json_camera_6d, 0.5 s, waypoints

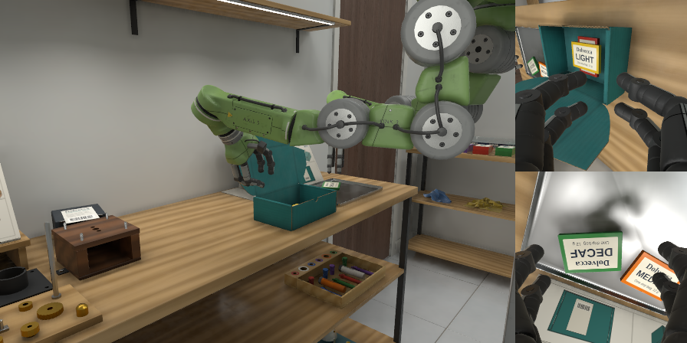R 311 -18 1478, 2 98 19, -29 19 -94, 116, tips 19 -66 146, 18 66 147, -18 66 147, -18 -66 146. L 8 12 1010, 45 65 61, -52 75 -41, 30, tips 18 23 147, 18 -23 147, -18 -23 147, -18 23 147. Base. Camera 377, -1 -98 -20
{"right": {"position": [0.311, -0.018, 1.478], "rotation": [0.957, 0.038, -0.286, -0.288, 0.187, -0.939], "gripper": 0.116, "thumb": [0.019, -0.066, 0.146], "index": [0.018, 0.066, 0.147], "middle": [-0.018, 0.066, 0.147], "ring": [-0.018, -0.066, 0.146]}, "left": {"position": [0.008, 0.012, 1.010], "rotation": [0.724, 0.136, -0.677, -0.523, 0.747, -0.410], "gripper": 0.030, "thumb": [0.018, 0.023, 0.147], "index": [0.018, -0.023, 0.147], "middle": [-0.018, -0.023, 0.147], "ring": [-0.018, 0.023, 0.147]}, "base": [0.000, 0.000, 0.000]}

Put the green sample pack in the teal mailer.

{"right": {"position": [0.311, -0.019, 1.487], "rotation": [0.964, 0.040, -0.263, -0.266, 0.201, -0.943], "gripper": 0.116, "thumb": [0.019, -0.066, 0.146], "index": [0.018, 0.066, 0.147], "middle": [-0.018, 0.065, 0.147], "ring": [-0.018, -0.066, 0.147]}, "left": {"position": [0.008, 0.012, 1.009], "rotation": [0.723, 0.135, -0.678, -0.523, 0.747, -0.409], "gripper": 0.030, "thumb": [0.018, 0.023, 0.147], "index": [0.018, -0.023, 0.147], "middle": [-0.018, -0.023, 0.146], "ring": [-0.018, 0.024, 0.147]}, "base": [0.000, 0.000, 0.000]}
